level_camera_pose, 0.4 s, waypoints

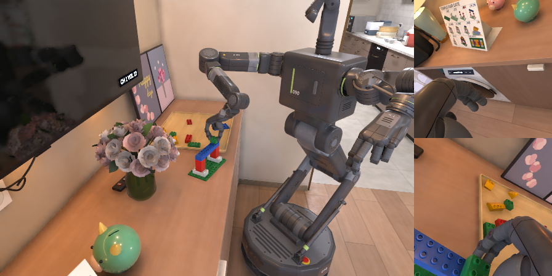R 31 564 1059, -1 100 0, -84 0 54, 25, tips 15 24 124, 24 64 126, 6 65 125, -10 43 56, -22 42 51. L 393 364 546, 0 100 0, 84 0 54, 77, tips 15 0 124, 24 -93 126, 6 -93 125, -10 -40 66, -21 -39 60. Base. Camera 692, 0 47 88, 100 0 0
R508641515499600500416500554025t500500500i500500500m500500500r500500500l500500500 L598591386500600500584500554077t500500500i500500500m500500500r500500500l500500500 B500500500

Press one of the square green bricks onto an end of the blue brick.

R508642515499600500416500554011t505536486i497480493m499484493r500499500l501500500 Li500499500r500500499
